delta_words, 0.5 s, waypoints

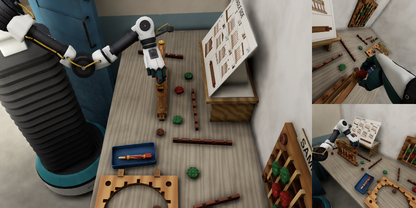R -35 781 884, 0 100 0, 31 0 -95, 24, tips 16 25 124, 24 65 125, 6 65 125, -11 42 56, -22 42 51. Base. Camera 1024, -5 73 68, 100 6 0

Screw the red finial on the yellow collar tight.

R right 0 ccw 33 open 4t500497500i500503500m500503500r500500500l500500500 B500500500
